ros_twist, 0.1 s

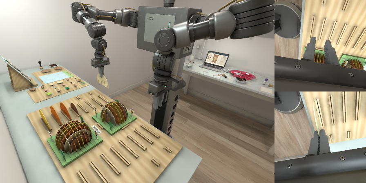R 419 -223 213, 0 0 -100, 100 -1 0, 1. L 455 272 243, 0 0 -100, 100 -1 0, 22. Base. Camera 916 551 613, -65 -57 -50, -68 73 5

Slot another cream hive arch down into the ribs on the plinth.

right_twist: {linear: {x: 0.000, y: 0.000, z: 0.000}, angular: {x: 0.00, y: 0.00, z: 0.00}}
right_gripper: {position: 0.000}
left_twist: {linear: {x: -0.008, y: 0.002, z: 0.000}, angular: {x: 0.00, y: 0.00, z: 0.00}}
left_gripper: {position: 0.022}
cmd_vel: {linear: {x: 0.000, y: 0.000}, angular: {z: 0.25}}
